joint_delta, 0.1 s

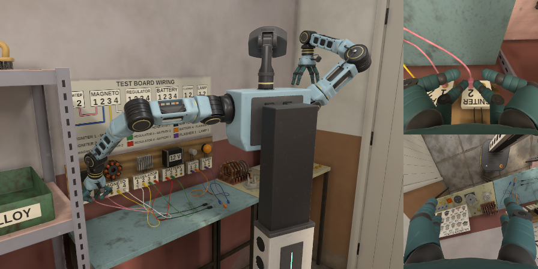R joints 32 140 -4 106 143 -108 -82, 265 -392 625, 0 0 -100, 0 100 0, 112, tips 19 -66 131, 19 66 131, -19 66 131, -19 -66 131. L joints 59 98 -103 74 122 -30 -116, 320 680 143, 34 9 -94, -27 96 0, 29, tips 19 23 109, 19 -23 109, -19 -11 133, -19 12 133. Torso joints 852. Base. Camera -946 686 692, 90 -37 -22, -38 -93 -1

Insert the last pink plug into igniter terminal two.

L495474489475515511498501t500501500i500499500m500517492r500484494 B500500500
